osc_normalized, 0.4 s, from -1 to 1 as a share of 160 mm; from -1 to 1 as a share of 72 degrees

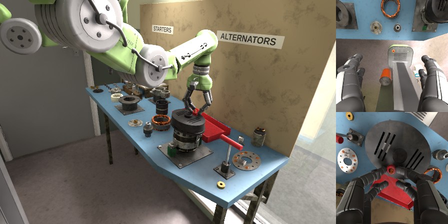R 581 -40 177, 0 0 -100, -50 87 0, 18, tips 19 -19 145, 18 15 145, -18 16 145, -18 -16 145. L 355 159 299, 0 0 -100, 0 -100 0, 126, tips 18 74 147, 18 -74 147, -18 -74 147, -18 74 147. Base. Camera 68 -541 500, 54 72 -43, 81 -58 4

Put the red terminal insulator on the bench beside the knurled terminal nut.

[0.000, 0.000, 0.000, 0.000, 0.000, 0.000, 0.69, 0.000, 0.012, 0.010, 0.000, 0.010, 0.015, 0.000, -0.001, 0.013, 0.000, -0.003, 0.013, 0.000, 0.000, 0.000, 0.000, 0.000, 0.000, -1.00, 0.000, 0.000, 0.000, 0.000, 0.000, 0.000, 0.000, 0.000, 0.000, 0.000, 0.000, 0.000, 0.000, 0.000, 0.000]
